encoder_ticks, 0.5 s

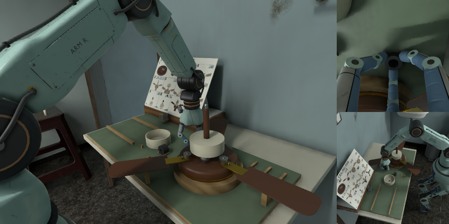R joints 0 42 89 0 40 54, 533 1 791, 0 0 -100, 58 -81 0, 26, tips 0 -19 147, 19 10 146, -19 12 146. Torso joints 239. Base. Camera -77 -395 1198, 72 60 -35, 62 -78 -8
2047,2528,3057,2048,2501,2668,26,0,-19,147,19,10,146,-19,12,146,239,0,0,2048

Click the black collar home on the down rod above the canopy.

2052,2397,3144,2050,2546,2662,12,0,-11,144,9,5,142,-10,5,142,239,0,0,2048
